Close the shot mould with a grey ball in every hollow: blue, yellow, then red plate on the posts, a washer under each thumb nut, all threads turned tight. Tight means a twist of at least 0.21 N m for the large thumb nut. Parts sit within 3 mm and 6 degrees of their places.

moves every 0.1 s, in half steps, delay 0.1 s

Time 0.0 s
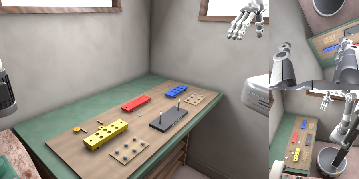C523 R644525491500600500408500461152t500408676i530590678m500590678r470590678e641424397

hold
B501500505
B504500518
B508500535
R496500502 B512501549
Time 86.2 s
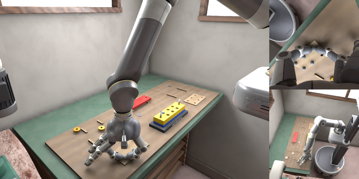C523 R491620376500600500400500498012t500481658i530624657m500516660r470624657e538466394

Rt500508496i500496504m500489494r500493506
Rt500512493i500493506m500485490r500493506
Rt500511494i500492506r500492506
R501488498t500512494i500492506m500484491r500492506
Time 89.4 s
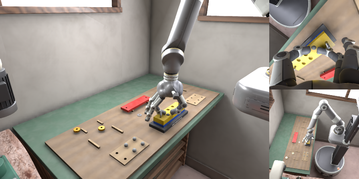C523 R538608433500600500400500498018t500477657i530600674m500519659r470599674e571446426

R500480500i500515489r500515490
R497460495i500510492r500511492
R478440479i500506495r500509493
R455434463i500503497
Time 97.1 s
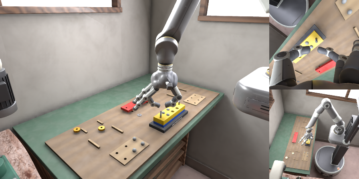C523 R528597427500600501400500498020t500477657i530624657m500520660r470624657e574441420

R441498415
R442500416
R444504417499500502500
R444510417
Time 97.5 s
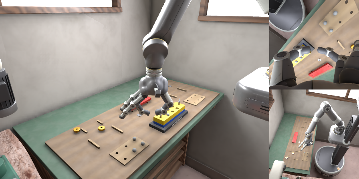C523 R517597411501600501400501498020t500477657i530624657m500520660r470624657e567443413

R444518417
R445528421
R454542433
R464552447
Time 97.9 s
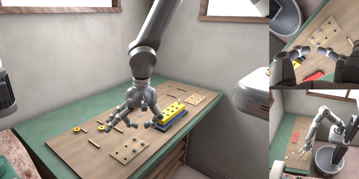C523 R504601393501600500400501498020t500477657i530624657m500520660r470624657e555448405

R479548469
R492536488
R498522499
R500512500
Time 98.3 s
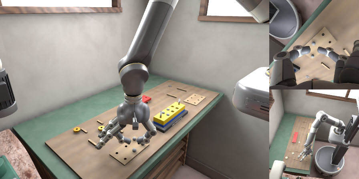C523 R499611385501600500400501498020t500477657i530624657m500520660r470624657e546456400

R500506500
hold
hold
hold
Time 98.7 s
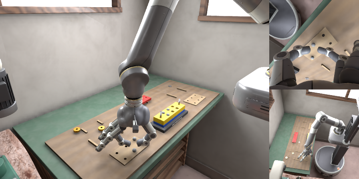C523 R499613385500600500400500498020t500477657i530624657m500520660r470624657e545457400

R502510501
R502522501
R500528500
R500528500
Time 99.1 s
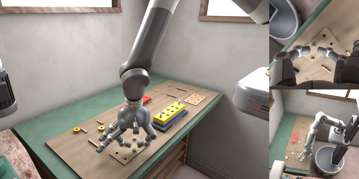C523 R499615385500600500400500498020t500477657i530624657m500520660r470624657e544459399

R502522501
R500514500
hold
R500502500
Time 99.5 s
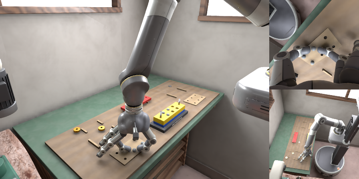C523 R499620385500600500400500498020t500477657i530624657m500520660r470624657e541462399

Rt500504500m500496500
Rt500505500m500495500
hold
Rt500504500m500495500
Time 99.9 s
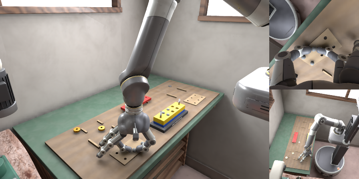C523 R499620385500600500400500498013t500480657i530624657m500516660r470624657e541463399

Rt500500499m500498499
Rt500504497i500496504m500491495r500495504
Rt500508495i500493506m500485491r500493506
Rt500510494i500493506m500483490r500492506
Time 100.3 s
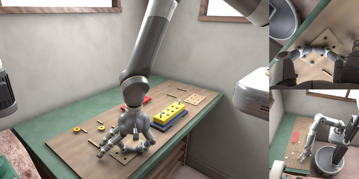C523 R499620385500600500400500498010t500481657i530623658m500515659r470622659e541463399

R500498500t500511495i500492506m500483491r500492506
R500488500i500492506r500492506
R502472501i500492506r500492505
R506444508i500492505r500492505
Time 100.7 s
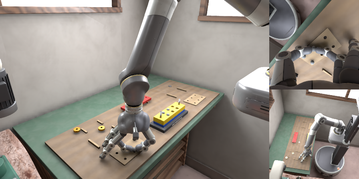C523 R499617385500600500400500498008t500482657i530612667m500514659r470611667e543460399

R514420517i500492505r500492505
R532416537i500492505r500492505
R546428554i500492505r500492504
R557446570r500491504
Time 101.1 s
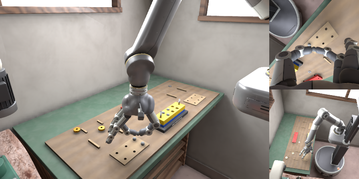C523 R505600393499600500400499498008t500482657i530602673m500514659r470601673e556447404

R563464578
R568478582
R569488583
R569496583
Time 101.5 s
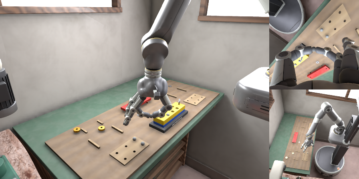C523 R518595408499600500400499498008t500482657i530599675m500514659r470595675e567441410

R569502583
R569506583
R569510583
R568518582
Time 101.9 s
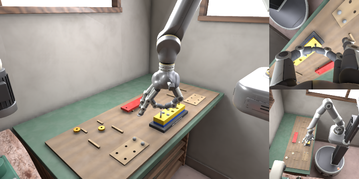C523 R535596428499600500400499498008t500482657i530599675m500514659r470595675e579438421

R563528575
R545542552
R524552530
R508542512
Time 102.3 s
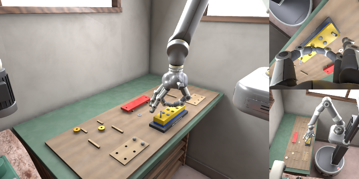C523 R545605441500600499400500498008t500482657i530599675m500514659r470595675e580444430

R503526503t500508496m500487493r500499501
R501512498t500503499m500495498r500500501
R500506500t500499500m500501500r500500499
Rt500498500m500502500r500500499
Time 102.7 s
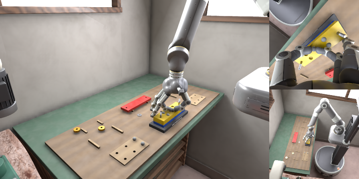C523 R546608441500600500400500498009t500482657i530599675m500515660r470595676e577446431

Rt500497499m500503499
Rt500496499r500501500
Rt500497500i500502499m500503500r500502499
Rt500499500m500502500
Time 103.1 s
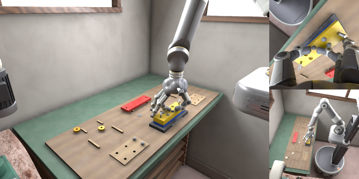C523 R545609441500600500400500498017t500478657i530599675m500518659r470596675e576446431

R500496500i500504498r500505498
R498482499t500500501i500513492m500501501r500512494
R494466495i500518488m500501501r500520489e529478493
R472454477i500516489r500516490
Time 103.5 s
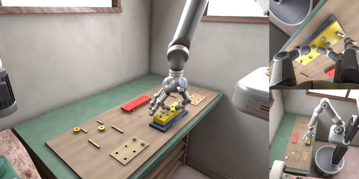C523 R545605441500600500400500498019t500478657i530611668m500520660r470608669e580444430

R447454457i500512490m500501500r500513491
R430466440i500505495r500510492
R424480435i500505496
R423492434i500503497
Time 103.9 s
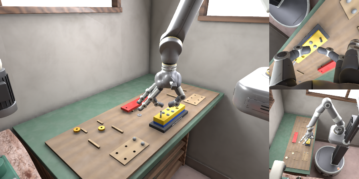C523 R533597431500600500400500498019t500477658i530618663m500520660r470622659e579440424

R421498435i500506494r500502498
R421502435i500505496
R424508435i500505496
R426518436i500505496
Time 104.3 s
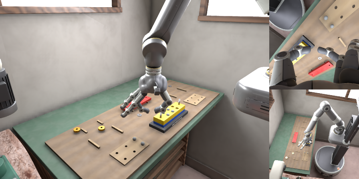C523 R516597416500600500400500498020t500477658i530620661m500520660r470624657e569443417

R426528439i500504496
R438544449
R455554460i500503497
R474550478
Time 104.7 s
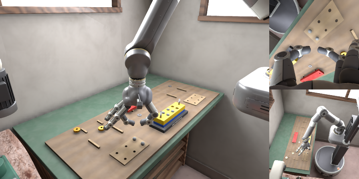C523 R501605404501600500400501498020t500478658i530621660m500520660r470624657e555451411

R491536492
R498522499i500504496
R500512500
R500506500
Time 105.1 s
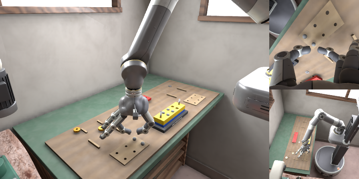C523 R499612402500600500400500498020t500478658i530622659m500520660r470624657e548458410

hold
hold
R502510501
R500522500
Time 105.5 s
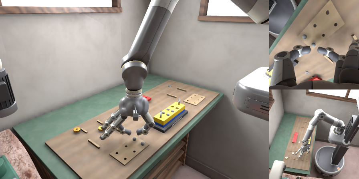C523 R499613402500600500400500498020t500478658i530622659m500520660r470624657e548458410

R500528500
R500528500
R502522501
R502514501
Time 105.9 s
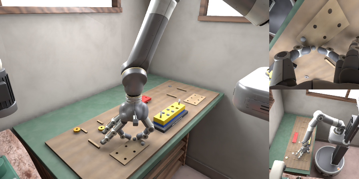C523 R499619402500600500400500498020t500478658i530622660m500520660r470624657e544463410

hold
R500502500
Rt500504500i500503497m500496500
hold
Rt500504500m500496500
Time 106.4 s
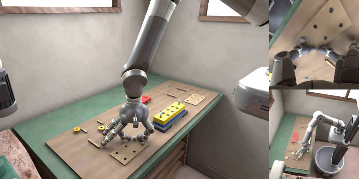C523 R499620402500600500400500498018t500478657i530622660m500520660r470624657e544463409

Rt500499501m500496501
Rm500496501
Rt500500499i500503497m500498499r500500501
R501502498t500506497i500500499m500492495r500496504
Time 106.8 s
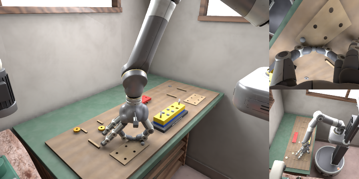C523 R499620402500600500400500498012t500480658i530621660m500515660r470624657e544463409

Rt500511494i500497503m500486491r500493506
R500498500t500511494i500494505m500485491r500493506
R500488500t500511494i500494505m500484491r500492506
R502474501t500511495i500493505r500492506
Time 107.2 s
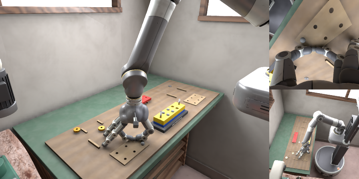C523 R499620402500600500400500498009t500482656i530617664m500514659r470619662e544463409

R508446506i500494504r500492506
R516422516i500496503m500483491r500492505
R530416533i500495503r500492505e568440525
R546426551r500492505
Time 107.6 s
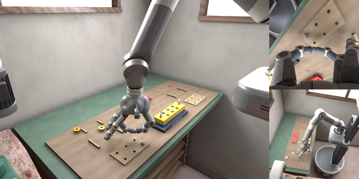C523 R501609403499600500400499498008t500483657i530609669m500514659r470610669e551455410

R559444564i500498501r500492505
R567462570i500497501r500494503
R571478574
R573488578i500496502
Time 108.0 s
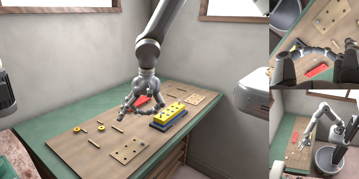C523 R515596418499600500400499498008t500483657i530604672m500514659r470599675e570443418

R573496578i500494503r500497501
R573500578
R571504577r500496501
R571510577i500497501r500498501
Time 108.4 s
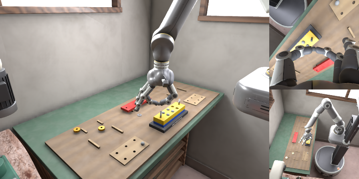C523 R529595433499600500400499498008t500483657i530599675m500514659r470597675e579440424

R573520575
R567530570
R547542549
R525550526
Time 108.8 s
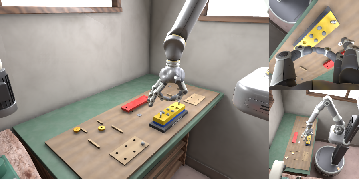C523 R546600451500600500400500498008t500483657i530595676m500514659r470595676e587444435

R510542510
R502526501t500508496i500499500m500487493
R500512500t500503499m500495498
R500506500t500499500i500501500m500501500
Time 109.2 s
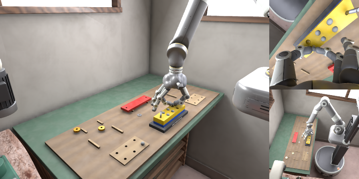C523 R548608453500600500400500498008t500483657i530595676m500514659r470595676e583448438

Rt500498500i500501500m500502500
Rt500497499m500503499
Rt500496499m500503499
hold
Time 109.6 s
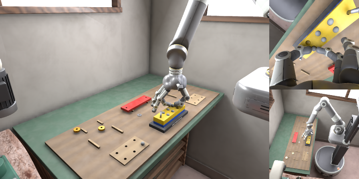C523 R548609453500600500400500498013t500480657i530596676m500517660r470595676e582448438

Rt500498500i500511494m500502500r500511494
Rt500499501i500517491m500502501r500519490
R500496500i500517490r500520488
R498480496i500516489r500516489
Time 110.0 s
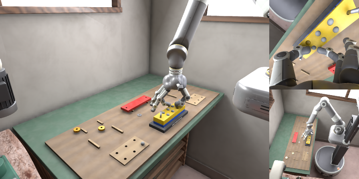C523 R548609453500600500400500498018t500477657i530605671m500519659r470605672e582448438

R493460489i500512491r500506495
R474452463i500509492r500506495
R454456433i500505495r500505496
R441470415i500503497
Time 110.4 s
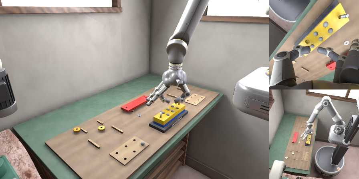C523 R545601449499600500400499498020t500477657i530622659m500520660r470616665e585443433

R437484409i500503497r500505496
R439492411i500503497r500505495
R437496409i500503497r500504496e458502463
R438500408i500503497r500504496e455508466
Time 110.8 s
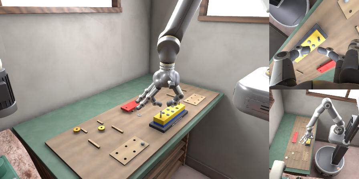C523 R532597430500600500400500498020t500477657i530619662m500520660r470621660e577440422

R438506408i500503497r500503497
R437514409
R439522411i500503497
R444536420r500503497
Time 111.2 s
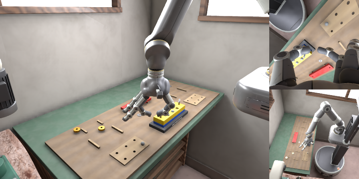C523 R516599407500600500400500498020t500477657i530617664m500520660r470619662e562444410

R452550432r500503497
R470554457r500506494
R487546479i500506495
R497530495
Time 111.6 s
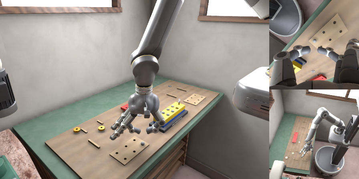C523 R508608395501600500400501498020t500477657i530615665m500520660r470617663e552451405

R500516500
Ri500505496
R500502500i500505496
Ri500505496
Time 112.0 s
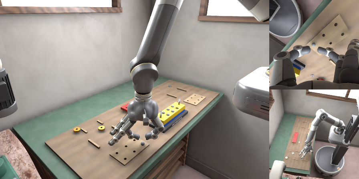C523 R507613394500600500400500498020t500477657i530619662m500520660r470619662e549454404

Ri500504496
hold
hold
R502510501
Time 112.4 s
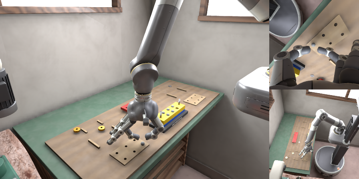C523 R507613394500600500400500498020t500477657i530623658m500520660r470619662e549455404

R502520501
R500528500
R500530500
R502524501
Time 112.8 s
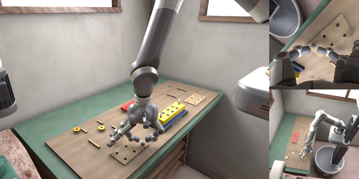C523 R507617394500600500400500498020t500477657i530624657m500520660r470619662e546457404

R500514500
hold
hold
Rt500504500m500496500
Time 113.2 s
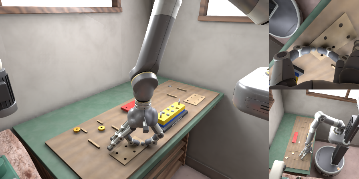C523 R507620394500600500400500498020t500477657i530624657m500520660r470619662e544460403

Rt500505500
Rm500495500
Rt500500501m500496500
Rt500499500m500500501
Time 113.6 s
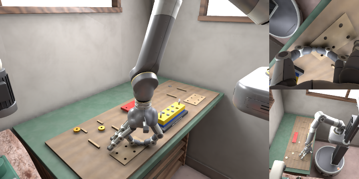C523 R507620394500600500400500498012t500481658i530624657m500516660r470619662e544460403

Rt500503498i500497503m500494497r500504496
Rt500508496i500493506m500488493r500501500
Rt500511494i500493506m500483490r500497503
Ri500492506r500494505
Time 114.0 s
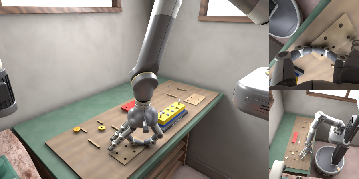C523 R507620394500600500400500498009t500481657i530620661m500514659r470619662e544460403

R502488501t500511495i500492506m500483491r500492506
R503474503i500492506r500493505
R506446508i500492505
R513422516t500511494i500492505r500499500
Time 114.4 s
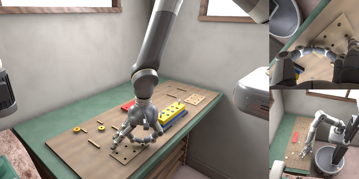C523 R508616395500600500400500498008t500482657i530612667m500514659r470608670e546458404

R529416534i500492505r500501499
R545426552i500492505
R555444566i500492504
R563462575
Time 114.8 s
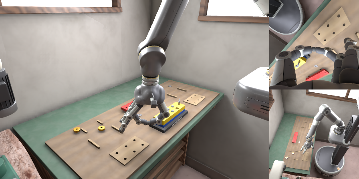C523 R515599404499600500400499498008t500482657i530602673m500514659r470603673e561445408

R566478580
R568488582i500496502
R569496583
R568500582
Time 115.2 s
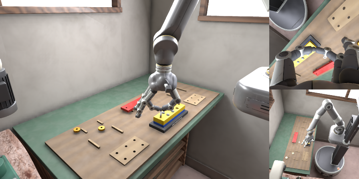C523 R531595423499600500400499498008t500482657i530596676m500514659r470603673e577438418

R568506582
R568510582
R567518579
R561528574
